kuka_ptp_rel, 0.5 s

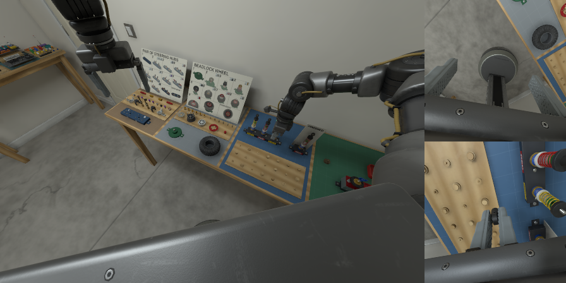R joints 98 51 -125 98 -61 1 -95, 496 -414 145, 0 0 -100, 77 -64 0, 11. L joints 129 16 -117 87 -78 38 157, 550 169 460, 0 0 -100, 0 -100 0, 110. Torso joints 904. Base. Camera 121 -14 724, 57 -11 -81, -20 -98 0

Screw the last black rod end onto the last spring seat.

R: PTP_REL {A1 2.21, A2 -1.80, A3 -0.31, A4 -19.46, A5 -3.49, A6 10.69, A7 -15.41}
R: GRIP(6.6)
L: PTP_REL {A1 0.47, A2 -0.16, A3 -0.08, A4 -0.38, A5 -0.32, A6 0.54, A7 -0.42}
SET_torso({t1 -4.4})
